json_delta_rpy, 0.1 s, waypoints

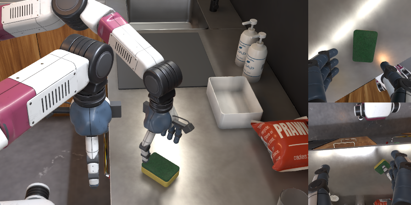R 444 -205 261, 0 0 -100, 0 100 0, 126, tips 0 -75 145, 23 74 147, 0 74 147, -23 74 147. L 609 -40 91, 1 0 -100, -70 -71 0, 91, tips 0 55 145, 23 -54 147, 0 -54 147, -23 -54 146. Camera 485 -738 846, 11 76 -65, 99 -11 4

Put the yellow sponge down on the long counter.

{"right": {"position": {"x": 0.0, "y": 0.4, "z": 0.0}}, "left": {"position": {"x": -6.9, "y": 19.4, "z": 18.9}, "rotation": {"roll": 0.1, "pitch": 0.3, "yaw": 0.0}, "grip": 0.73, "thumb": {"thumb_x": 0.0, "thumb_y": 0.3, "thumb_z": -0.2}, "index": {"index_x": 0.0, "index_y": -0.4, "index_z": 0.0}, "middle": {"middle_x": 0.0, "middle_y": -0.4, "middle_z": 0.0}, "ring": {"ring_x": 0.0, "ring_y": -0.4, "ring_z": 0.0}}}
